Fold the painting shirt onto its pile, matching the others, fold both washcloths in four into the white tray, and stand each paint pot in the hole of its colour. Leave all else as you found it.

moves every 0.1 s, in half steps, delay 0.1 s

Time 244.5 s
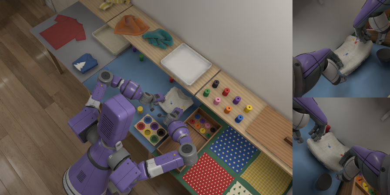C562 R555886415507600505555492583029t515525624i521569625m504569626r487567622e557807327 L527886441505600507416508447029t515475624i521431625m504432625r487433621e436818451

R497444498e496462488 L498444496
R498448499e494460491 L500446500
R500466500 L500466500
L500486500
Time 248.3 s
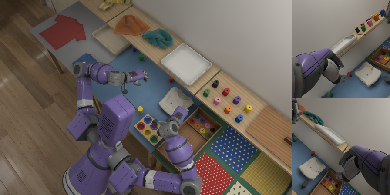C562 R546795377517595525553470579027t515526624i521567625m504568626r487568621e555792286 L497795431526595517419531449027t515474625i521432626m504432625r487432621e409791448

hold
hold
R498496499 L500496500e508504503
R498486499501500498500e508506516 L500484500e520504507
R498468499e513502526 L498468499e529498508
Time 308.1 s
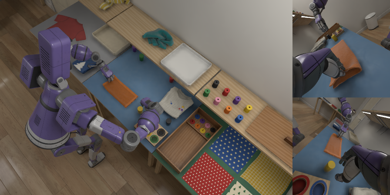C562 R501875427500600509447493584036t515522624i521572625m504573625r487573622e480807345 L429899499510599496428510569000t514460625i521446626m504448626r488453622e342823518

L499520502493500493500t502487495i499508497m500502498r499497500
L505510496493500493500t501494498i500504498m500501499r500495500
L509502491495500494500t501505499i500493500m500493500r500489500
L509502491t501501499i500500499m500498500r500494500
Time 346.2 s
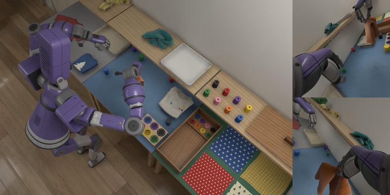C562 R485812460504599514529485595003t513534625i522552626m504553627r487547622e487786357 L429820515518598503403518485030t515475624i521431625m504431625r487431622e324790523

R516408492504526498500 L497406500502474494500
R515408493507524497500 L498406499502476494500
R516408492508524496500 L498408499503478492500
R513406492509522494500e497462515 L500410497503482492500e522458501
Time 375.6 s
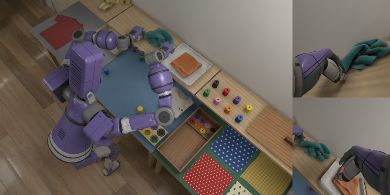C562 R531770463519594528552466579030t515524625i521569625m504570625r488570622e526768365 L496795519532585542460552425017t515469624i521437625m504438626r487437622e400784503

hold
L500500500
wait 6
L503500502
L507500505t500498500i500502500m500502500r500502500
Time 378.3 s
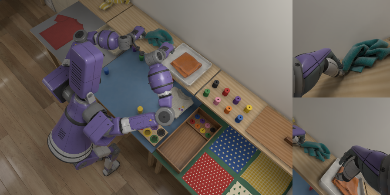C562 R531770463519594528552466579030t515524625i521569625m504570625r488570622e526768365 L499795520532585542460552425000t514458625i520448626m504453626r487453622e402785503

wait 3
L499494502500502500500e496488499
L497486505498504499500
L493476507497506500500
L491474509499508502500
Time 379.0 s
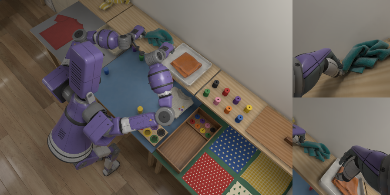C562 R531769463519594529552466578030t515524625i521569625m504570625r488570622e526767365 L498794521533585541459552425000t514458625i520448626m505453626r487453622e401783503

L491468509499508502500
L491472509496508502500
L490472507496510502500
L485472507496510502500
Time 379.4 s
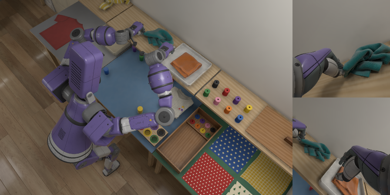C562 R531770463519594528552466579030t515524625i521569625m504570625r488570622e526768365 L497789522534586538455550427000t514458625i520448626m505453626r487453622e398781503

L484472506496510502500
L484470506496510502500
L485472507496510502500
L485472507496510502500
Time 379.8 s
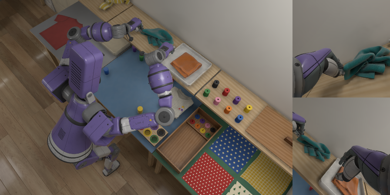C562 R531770463519594528552466579030t515524625i521569625m504570625r488570622e526768365 L494783523535588533448548429000t514458625i520448626m505453626r487453622e394779504

L484474506498510503500
L483472507498510503500
L483474507496510502500
L483474507496510502500
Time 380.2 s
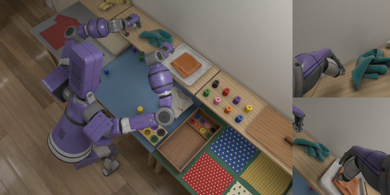C562 R531770463519594528552466579030t515524625i521569625m504570625r488570622e526768365 L491777524536589529443545432000t514457625i520450626m505452626r487453622e391777504

L483474507499510502500
L483474507499508502500t501500500i501500500m499497500r500496500
Re500500500 L484478506499508502500e487486498
L489484505499506502500m500498499
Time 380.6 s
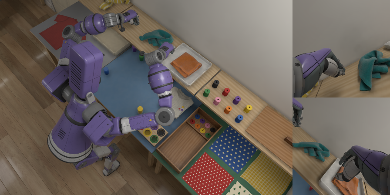C562 R531770463519594528552466579030t515524625i521569625m504570625r488570622e526768365 L487772526536590525438543435000t514457625i521449626m504452626r487452622e388776504

L493490503t501495499i499504499m500501499r500499500
Lt501496499m500501499
L500500500t501497499i499503499
Lt501498499i500502499m500500499
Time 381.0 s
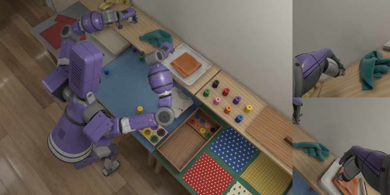C562 R531770463519594528552466579030t515524625i521569625m504570625r488570622e526768365 L485770526536590524435543437000t514457625i521448626m504450625r487449622e386774504

hold
Lt501497499
Lt501495498i500501499
Lt501495499
Li501500500
Lt501496499
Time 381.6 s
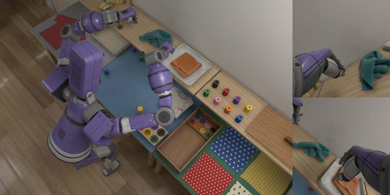C562 R531770463519594528552466579030t515524625i521569625m504570625r488570622e526768365 L486770526536590524436543436000t513459625i521451625m504450625r487449622e386774504

Lt501497498i500499500
Lt501498499i500499500m500500501
Lt501497499
Lt501496499i500499500m500501500
Lt501496499
Li500498500
hold
hold
hold
hold
hold
hold
hold
Lt501497499
hold
hold
hold
hold
hold
hold
hold
hold
hold
hold
hold
hold
hold
hold
hold
hold
Li501498500
hold
hold
hold
hold
hold
hold
hold
hold
hold
hold
hold
hold
hold
Li500498500
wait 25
Li500498500
hold
hold
hold
hold
hold
hold
hold
hold
Li501498500
hold
hold
hold
hold
hold
hold
hold
hold
hold
hold
hold
hold
Li500498500
hold
hold
hold
hold
hold
hold
hold
hold
hold
hold
hold
hold
hold
hold
Li500498500
hold
hold
hold
hold
hold
hold
hold
hold
hold
hold
hold
hold
hold
hold
hold
hold
hold
hold
Li501498500
hold
hold
Li500497500
hold
hold
hold
hold
hold
hold
hold
hold
hold
hold
hold
hold
hold
L503506500495496504500
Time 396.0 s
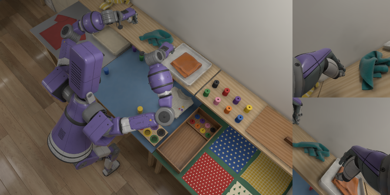C562 R531770463519594528552466579030t515524625i521569625m504570625r488570622e526768365 L486770526536590524436543436000t513460625i522451625m504450625r487449622e386774504

L508514499491492509500t501501500i501493502m500496501r500496500
L513524495487486515500t500512500i501483502m500485502r500489501
L515530493484484518500t501521500i501475501m500475502r500477501
L515530493483482520500t500523500i500478500m500482500r501483500
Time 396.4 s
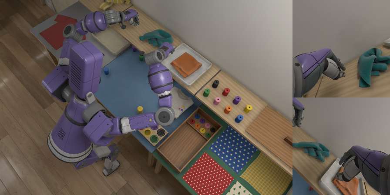C562 R531770463519594528552466579030t515524625i521569625m504570625r488570622e526768365 L487773526528594519437533429008t514465625i522442627m504442626r487442622e390773503

L515532496483482520500i499484499m500488499
L515532496483482520500t500507499i499494498m500495498r500493499
L513532495483482520500i499498499
L513532495483482520500t501500500
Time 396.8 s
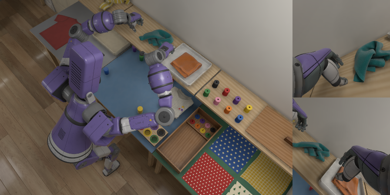C562 R531770463519594528552466579030t515524625i521569625m504570625r488570622e526768365 L489780524513599510444515419045t514484624i522423626m504425625r488426622e400771501

L512532494484482518500
L511534495491488513500t501499500i500501499
L509536494495494507500
L506536495i500501500e503508502
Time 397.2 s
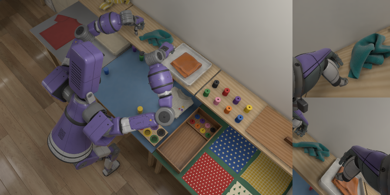C562 R531770463519594528552466579030t515524625i521569625m504570625r488570622e526768365 L491787523501600502451502413045t515483624i521423625m504424625r487423622e409770498

L507534493
L510530493500500500500
L515528489
L514524490
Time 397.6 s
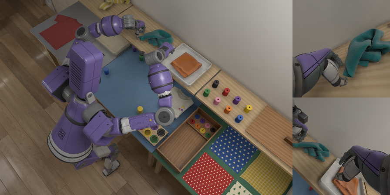C562 R530770463519594528552466579030t515524625i521569625m504570625r488570622e526768365 L493794521500600501452501412044t515483624i521424626m504424625r487423622e410772499

L506518495
L501512498
hold
hold
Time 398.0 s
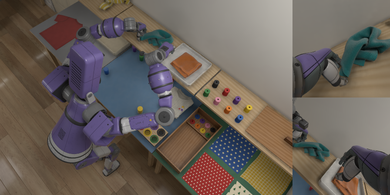C562 R530770463519594528552466579030t515524625i521569625m504570625r488570622e526768365 L494797520500600501452501412044t515483624i521424626m504424625r487423622e411774499

Lt500500501
hold
hold
Lt500501500
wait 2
Lt500498500i500502500m500502500r500502500
Lt500496500m500501500r500506500
Lt501491499i500505499m500502500
Lt501486498i500507499m501503500r500505500
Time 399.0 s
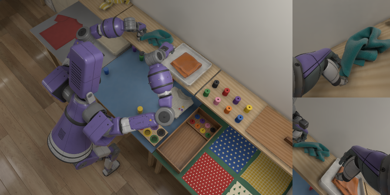C562 R530770463519594528552466579030t515524625i521569625m504570625r488570622e526768365 L494797520500600501452501412042t515482624i521425626m504425625r487425622e411774499

Lt501486497i500508498m501504499r500503500
Lt501488497i499507499m500505499r500503500
L500500500t500492498i499506499m500505499r500504500
Lt500494499
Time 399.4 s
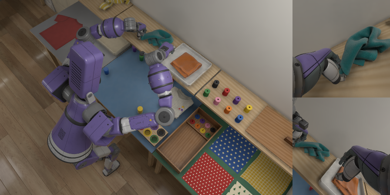C562 R531770463519594528552466579030t515524625i521569625m504570625r488570622e526768365 L494797520500600501452501412021t516468622i521434624m504429624r488431622e411774499

Lt500496500i500504500m500503500r500503500
Lt500496500i500504500m500503500r500503500
Lt500496499m500504500r500503500
Lt500496499i500504499m500504500r500504500
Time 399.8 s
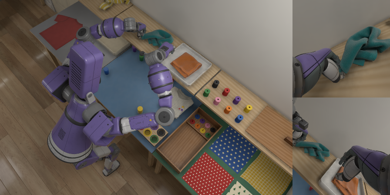C562 R531770463519594528552466579030t515524625i521569625m504570625r488570622e526768365 L494797520500600501452501412011t516462621i520438624m504434624r488435622e411774499

L501498498t500495499i500504499m500504500r500504500
Li500504499
Lm500502500r500502500
Lt501495499i500505500m500502500r500502500
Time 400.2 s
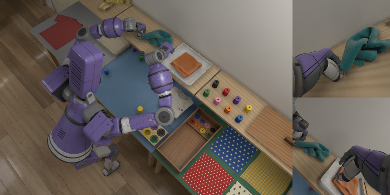C562 R531770463519594528552466579030t515524625i521569625m504570625r488570622e526768365 L494797520500600501452501412005t516459621i520441624m504438624r488440622e411774499

Li500505499r500502500
Li500506499m500502500r500502500
Lt500493497i500506498m500503499r500503500
hold
Li500506498
Lm500501500
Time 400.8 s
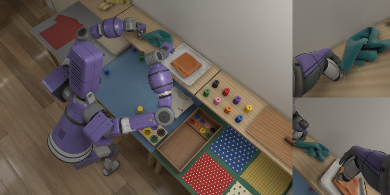C562 R531770463519594528552466579030t515524625i521569625m504570625r488570622e526768365 L494797520500600501452501412003t516459622i521442624m504442624r488444622e411774499

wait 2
Lm500501500
Lt500492498i500507498
hold
Lr500501500
Lm500502500
L500498500t500492497i499508498
L500492500503502500500r500501500
L500482500t500491497m500502499r500501500
L498474499504504498500i499509497m500503499
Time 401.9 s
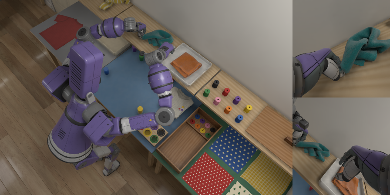C562 R531770463519594528552466579030t515524625i521569625m504570625r488570622e526768365 L494796520500600502451502413002t516459622i521442625m504443624r488445622e411774499

L496468499505506496500r500501500
L494468501506508495500r500501500
L493468503508508496500t501490496
L490470503508510496500
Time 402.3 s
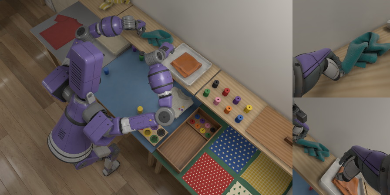C562 R531770463519594528552466579030t515524625i521569625m504570625r488570622e526768365 L494790520503600505448506415002t516459623i520442625m504443624r488446622e409772499

L489470505509510494500
L485470507509512494500
L485472507509510494500
L484472508507510493500
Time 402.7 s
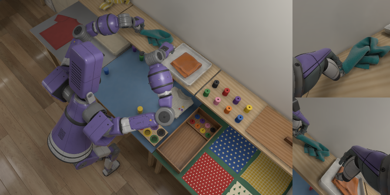C562 R531770463519594528552466579030t515524625i521569625m504570625r488570622e526768365 L492784521507599511442513419001t516459622i520442625m504443624r488446622e405771500

L484472508507510493500
L484470508506510495500e473488503
L485472507506510495500
L483472507506510495500
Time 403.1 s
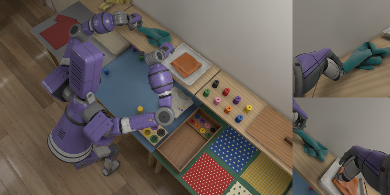C562 R531770463519594528552466579030t515524625i521569625m504570625r488570622e526768365 L489778523512598516438520424001t516459622i520442625m504443624r488446622e400770501

L481474509506510495500
L481474509506510495500
L483478507506508495500
L484480506503506495500
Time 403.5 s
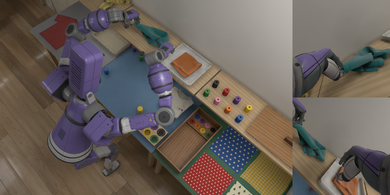C562 R531770463519594528552466579030t515524625i521569625m504570625r488570622e526768365 L486773525517597519433526430001t516458622i520441625m504443624r488446622e395769502

L489486505502506497500
hold
hold
L500500500
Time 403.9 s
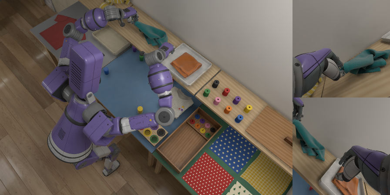C562 R531770463519594528552466579030t515524625i521569625m504570625r488570622e526768365 L483770526520596521431529433001t516458622i520441625m504443624r488446622e392769502

hold
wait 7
R497500498502498501500t500495500i500505500m500505500r500505500 L500488497
R492502494 L497474493501502498500
R487502491503494500500 L494458488502504497500
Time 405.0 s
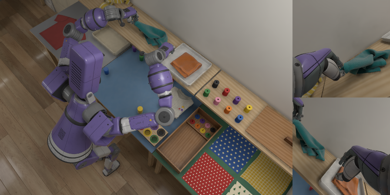C562 R530770463519594529551466579032t515524625i521570625m504571625r487570622e526768365 L483769526520596520431529433001t516458622i520441625m504443624r488446622e392769502

R482502487501492498500 L490450486504506498500
R480504486501490498500 L490444483503506495500
R479506485503492500500 L490448480502506497500
R479506485503492500500 L488450479502506497500
